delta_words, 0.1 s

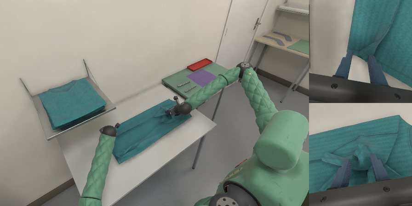R 110 934 942, -46 67 58, 79 0 62, 40. L -335 945 697, -36 81 46, 52 58 -62, 33. Base. Camera 990, 0 67 74, 100 0 0

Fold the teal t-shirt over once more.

R right 3 up 18 near 12 tipnear 2 ccw 1 tipright 2 open 3 L right 13 up 11 near 15 tipaway 1 ccw 3 tipright 2 open 3 B500500500
